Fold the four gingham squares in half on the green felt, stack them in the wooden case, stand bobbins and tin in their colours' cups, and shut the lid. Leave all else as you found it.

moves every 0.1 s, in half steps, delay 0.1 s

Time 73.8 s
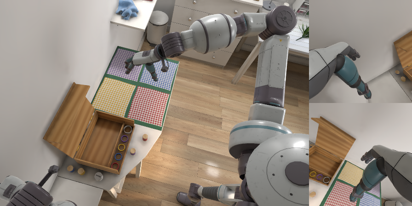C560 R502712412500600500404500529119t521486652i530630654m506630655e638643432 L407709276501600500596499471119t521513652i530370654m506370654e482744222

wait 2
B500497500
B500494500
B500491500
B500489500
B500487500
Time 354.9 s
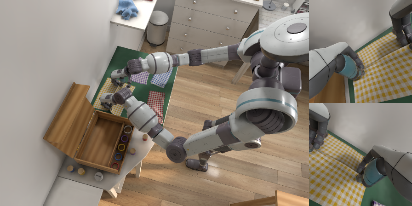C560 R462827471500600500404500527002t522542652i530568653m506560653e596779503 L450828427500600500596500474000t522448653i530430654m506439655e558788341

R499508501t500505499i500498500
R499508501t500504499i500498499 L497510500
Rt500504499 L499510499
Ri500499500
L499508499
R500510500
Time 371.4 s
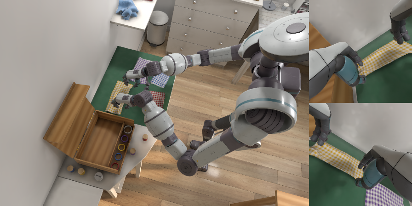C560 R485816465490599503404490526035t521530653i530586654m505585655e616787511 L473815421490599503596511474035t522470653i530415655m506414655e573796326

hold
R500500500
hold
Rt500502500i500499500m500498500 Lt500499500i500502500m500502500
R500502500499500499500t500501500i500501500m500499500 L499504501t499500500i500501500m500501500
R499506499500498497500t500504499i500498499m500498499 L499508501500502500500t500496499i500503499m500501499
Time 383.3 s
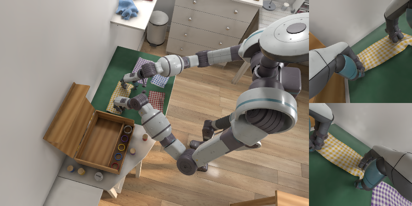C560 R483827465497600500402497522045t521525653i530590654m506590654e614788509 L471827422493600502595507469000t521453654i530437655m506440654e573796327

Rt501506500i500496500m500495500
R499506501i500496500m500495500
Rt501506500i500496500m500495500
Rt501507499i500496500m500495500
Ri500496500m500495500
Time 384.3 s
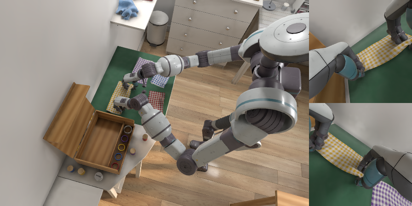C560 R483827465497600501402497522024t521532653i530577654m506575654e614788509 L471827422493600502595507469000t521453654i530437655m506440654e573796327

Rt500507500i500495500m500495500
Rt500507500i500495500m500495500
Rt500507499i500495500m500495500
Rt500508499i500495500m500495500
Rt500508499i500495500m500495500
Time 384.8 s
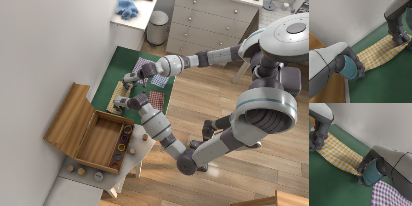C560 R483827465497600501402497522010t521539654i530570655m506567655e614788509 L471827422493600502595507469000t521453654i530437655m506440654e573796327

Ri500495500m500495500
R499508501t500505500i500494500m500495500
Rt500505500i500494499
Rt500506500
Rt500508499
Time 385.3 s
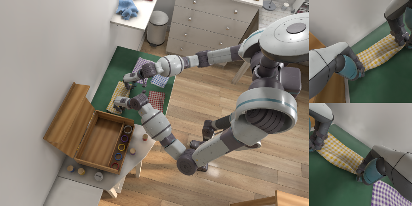C560 R483827465497600501402497522000t521544654i530563655m506561655e614788509 L471827422493600502595507469000t521453654i530437655m506440654e573796327

Rt500506498i500497499
R499508501t501509497i500494498m500497498
Rt501512496i500492497
hold
hold
hold
hold
hold
hold
hold
hold
hold
R500508500
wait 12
R501506501 L497502500
R501504501 L497498500
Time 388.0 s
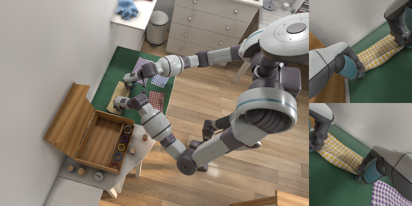C560 R482827465497600501402496522000t521545654i530563655m506560654e614788509 L471827422493600502595507469000t521453654i530437655m506440654e573796327

R500498500501500501500 L497492500
R500492500500500503500 L497484500
R500484500500500503500 L497476500
R499478501501500504500 L499474501
R497472500501500504500 L499472501
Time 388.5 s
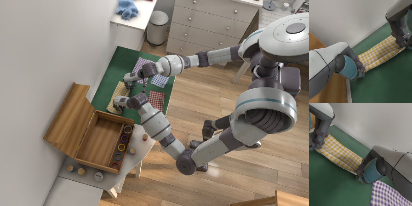C560 R482825465495600501403495522000t521546654i530563655m506559654e615788509 L470824422493600502595507469000t521453654i530437655m506440654e572795327

R499474501501500504500 L496472501501502501500
R497472500 L493472502
R497474500500500503500 L493472502501500501500
R494472500 L493472502
R493474502500500503500 L493472502500500503500
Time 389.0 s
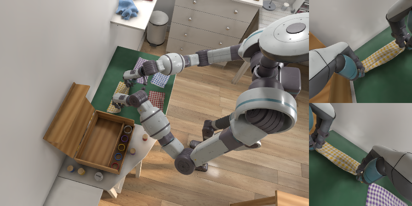C560 R481817465491600502403491522000t521546654i530563655m506559654e614786510 L469816422492600503595509469000t521453654i530437655m506440654e569794327

R490472502 L492474503500500503500
R492472503501500501500 L492474503
R490472504501500501500 L490472502501500501500
R492472503500500503500 L493472502
R493472502500500503500e490488507 L493474502500500503500
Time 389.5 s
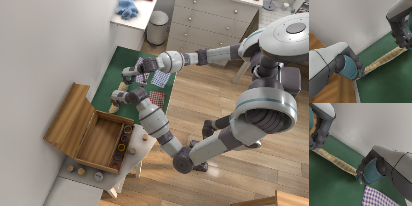C560 R479810466490599502403489522000t521546654i530563655m506559654e611785511 L467809423490599504594511469000t521453654i530437655m506440654e567792328

R494470500 L494472503500500503500
R493470502501500501500 L496472501500500503500
R494472500500500503500 L496472501
R496472501 L496472501501500501500
R496470501 L496470501
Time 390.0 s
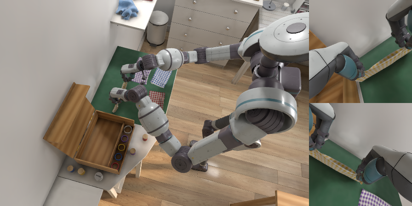C560 R477802466487599503403487522000t521546654i530563655m506559654e609782512 L465801423488599504594513469000t521453654i530437655m506440654e564790329

R496470501501500501500 L497472500500500503500
R496472501 L496474501500500503500e486490497
R497478500501500501500 L497478500
R497482500 L497482500
R499486499 L499486499
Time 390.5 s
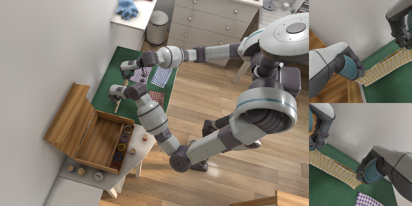C560 R476796467486599503403486522000t521546654i530563655m506559654e607781512 L464795423486599504594514469000t521453654i530437655m506440654e561789329

R499490501499500501500 L499490501
L500496500
hold
hold
hold
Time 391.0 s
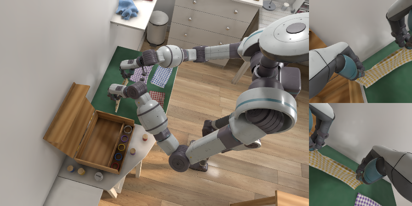C560 R476794467486599503403485522000t521546654i530563655m506559654e606780512 L464793423486599504594514469000t521453654i530437655m506440654e561788329

hold
hold
hold
hold
hold
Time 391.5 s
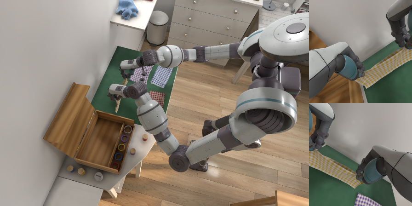C560 R476794467486599503403485522000t521546654i530563655m506559654e606780512 L464793423486599504594514469000t521453654i530437655m506440654e561788329

hold
hold
hold
hold
hold
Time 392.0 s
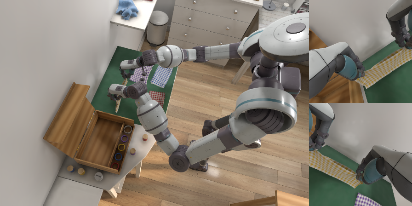C560 R476794467486599503403485522000t521546654i530563655m506559654e606780512 L464794423486599504594514469000t521453654i530437655m506440654e561788329

hold
R500496500 L500496500501500501500
R501488499501500501500 L500490500
R501480499 L501480499500500503500
R503474497500500503500 L503472497500500503500
R501466496500498503500 L503466494501498504500
R501460493501498504500e489488509 L503462491501498504500
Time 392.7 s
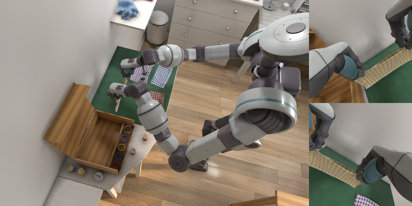C560 R476790466484599503404484521000t521546654i530563655m506559654e606780513 L464789423484599505594516469000t521453654i530437655m506440654e560788329

R500456492501500504500e486486506 L503458489501498504500
R501458487501500504500 L503460486501500504500
R501462484501498504500 L503462486501500504500
R500468483501498504500 L501470484501500504500
R498472482501500504500 L500474483501498504500
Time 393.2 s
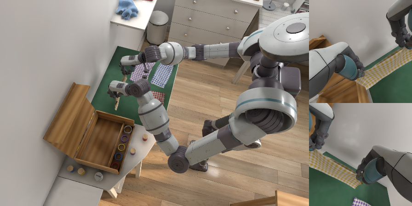C560 R476780464480598504404480520000t521546654i530563655m506559654e603777513 L465779420480598506593521470000t521453654i530437655m506440654e559786326

R498474479501500504500 L500474480501498504500
R498478473501500504500 L499478472501500504500
R495480468501500504500 L497480466
R494480458501500504500 L495482459501500504500
R492482453 L492482453
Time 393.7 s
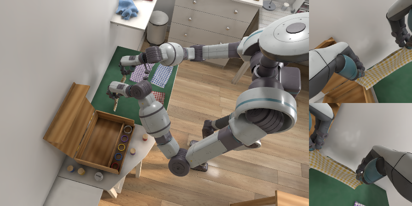C560 R476773457476597505405476520000t521546654i530563655m506559654e598777509 L464773414477597508592524471000t521453654i530437655m506440654e559785321

R492486453500500503500e475498476 L491486449500500503500
R491488452501500504500e477498475 L491488452501500504500
R489492454501500504500e478500474 L489492454
R488494452e478500468 L488496455
R486498454500500503500e480500469 L486498454501500501500
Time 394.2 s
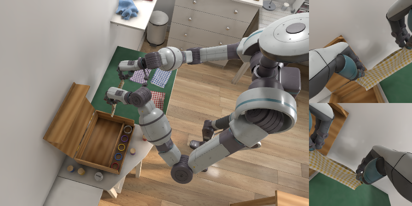C560 R473770445473596506406473520000t521546654i530563655m506559654e592777502 L462770402474596508592528471000t521453654i530438655m506440654e562783311

R485502455 L485500455
R486502456 L485500455
R485500455 L485500455
R486500454 L486502454e509488462
R485500452 L485502452499500501500e511486460
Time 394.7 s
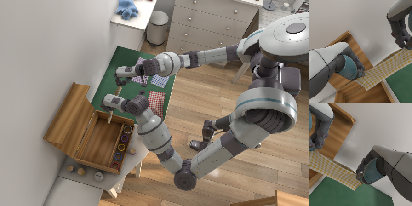C560 R470770433473596506406472520000t521546654i530563655m506559654e587777493 L458770390473596509592528471000t521453654i530438655m506440654e564781303

R485500452 L485500452500500503500
R485500452500500503500 L485498452
R485502452 L485502452
R485500452e478494468 L485500452
R485498452e477490469 L485500452
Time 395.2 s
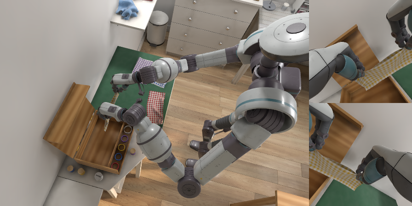C560 R466770421472596506406471519000t521546654i530563655m506559654e582776484 L454770378472596509591529471000t521453654i530437655m506440654e567778294

R485502452 L485500452
R485500452 L485500452
R485500452 L485500452
R485500455 L485502455501500501500
R485502455 L485500455
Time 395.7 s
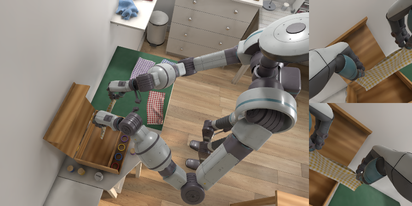C560 R462770409472596506406471519000t521546654i530563655m506559654e577774475 L451770366472596509591529471000t521453654i530437655m506440654e570775287

R484502454500500503500 L485502455
R482506452e482488469 L482504452
R479508449e476476479 L478510451500500503500
R478510451e469464489 L475512451
R475514454500500503500e467460496 L475516454
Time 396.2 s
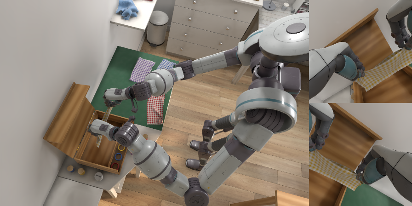C560 R457771397470595507407470520000t521546654i530563655m506559654e571769468 L446771354471595510591531471000t521453654i530437655m506440654e573772281

R475518459e469460498 L475518459
R477522469e472462503 L478522471501500501500
R480520478e476462508 L480522478
R481526488e480466515 L483528486500500503500
R483530495499498501500e482468516 L481530493
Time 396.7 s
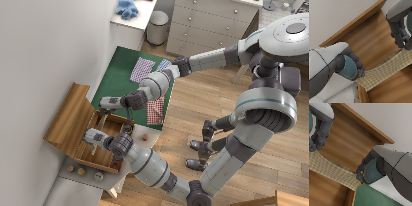C560 R452776388469595507407468520000t521546654i530563655m506559654e564759468 L440776345470595510591532471000t521453654i530437655m506440654e574772279

R483538498e485472516 L482538499
R482538499499500501500e486474512 L480538500
R483536500e490482504 L482536502
R486532500e492484506 L484532502
R490524502e492482506 L490522502
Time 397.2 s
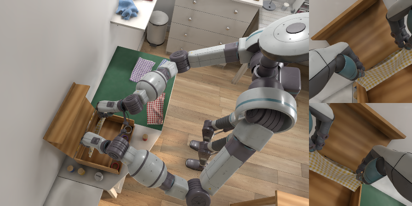C560 R447786388468595507407468520000t521546654i530563655m506559654e561753471 L436786345469595510590532471000t521453654i530437655m506440654e574774283

R494514503e493482507 L494516503500500503500
R497506503e496490504
hold
R500502500
hold
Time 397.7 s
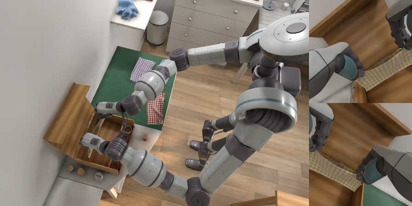C560 R446788388468595507407468519000t521546654i530563655m506559654e560751472 L434788345468594510590533471000t521453654i530438655m506440654e574775283

R500500500
hold
hold
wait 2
R497502500501500501500 L497502500
R494504500 L494504500501500501500
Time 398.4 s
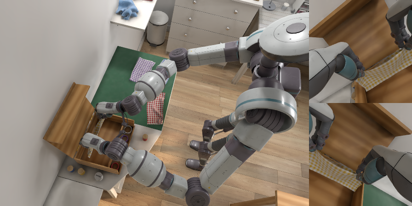C560 R446788388468595507407467519000t521546654i530563655m506559654e560751472 L434788345468594510590533471000t521453654i530438655m506440654e574775283

R490508502501500504500 L490508502
R487510502500500506500 L487512502501500504500
R484514502502500507500e499496499 L482514502503500508500
R482516502502500510500e494490500 L482518502503498508500
R482518502503500511500e493488502 L480518500504498510500
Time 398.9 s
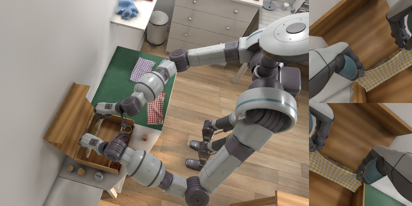C560 R443791389464593508409463519000t521546654i530563655m506559654e560750471 L431791345465593512588537472000t521453654i530438655m506440654e574777286

R482522502502500510500e494490500 L483520503503500511500
R484520502502500510500e496490499 L487522502503500511500
R490520502502500510500e497492500 L489520500502500510500
R496524501502500507500e497494500 L493522502502500507500
R496526501501500504500e496494499 L496524501
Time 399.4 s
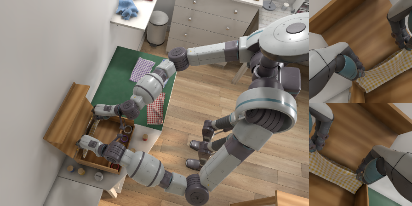C560 R439796389456589510413455518000t521546654i530563655m506559654e558748470 L427796346457589514585545473000t521453654i530438655m506440654e576780288

R496522501e499498496 L496526501
R496522501e501504496 L497524500
R497524500e503508494 L499522501
R500522500499500499500e503508494 L500520500
R503516500499500496500 L503516500500500497500
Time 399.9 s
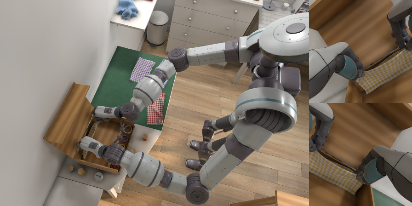C560 R438802389455589510413454518000t521546654i530563655m506559654e559749469 L426802346457589514585546473000t521453654i530438655m506440654e577782290

R508512500498500493500 L508512497498500493500
R515512495498500490500 L515512495497500489500
R520510494498500490500 L520510494496500490500
R523508494498500490500 L523508494497500492500
R525510494497500489500 L525510494498500490500
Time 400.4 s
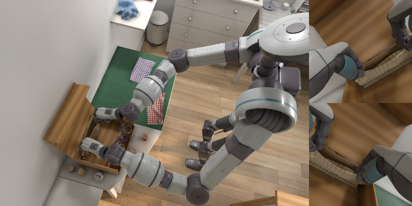C560 R441805389461592509410460519000t521546654i530563655m506559654e559750469 L430805345462592512588540472000t521453654i530438655m506440654e578781288

R524510492497500489500 L523510494497500489500
R520512494497500489500 L521514495497500489500
R518514493498500490500 L520516494497500489500
R517516494497500489500e500498500 L520516494497500489500
R518516493497500489500 L517516494496500487500
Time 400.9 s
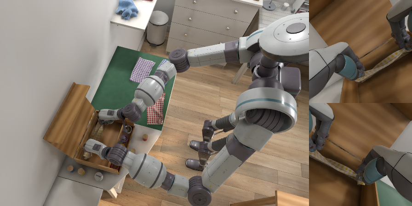C560 R447809387469595507407469520000t521546654i530563655m506559654e560751470 L436809344471595510591531472000t521453654i530437655m506440654e579780285

R518516495497500489500 L518516495496500487500
R520520494498500487500 L518518495496500487500
R518518495498500487500 L518518495497500489500
R517516494497500489500 L515516495496500490500
R517518494497500489500 L518518495496500490500
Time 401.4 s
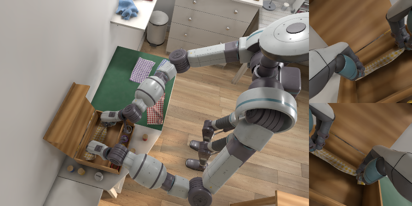C560 R452813386480598505404479520000t521546654i530563655m506559654e561753469 L441813342481598507593521471000t521453654i530437655m506440654e579778284

R517518494498500490500 L517516497497500489500
R517516494498500490500 L515516495498500490500
R515516495497500492500 L514516494497500492500
R514514497497500492500 L515516495497500492500
R513512498498500493500 L513512498497500492500
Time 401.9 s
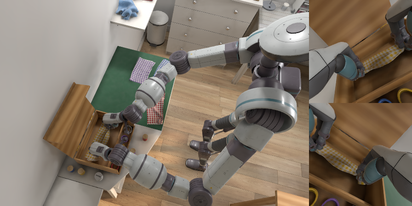C560 R457818384488599503403487520000t521546654i530563655m506559654e562755469 L445818341489599504595512471000t521453654i530437655m506439654e579778283

R510510498500500494500 L510508498
R507508498500500494500 L507508498499500496500
R504506499e496496501 L504506499
Re497494503
hold
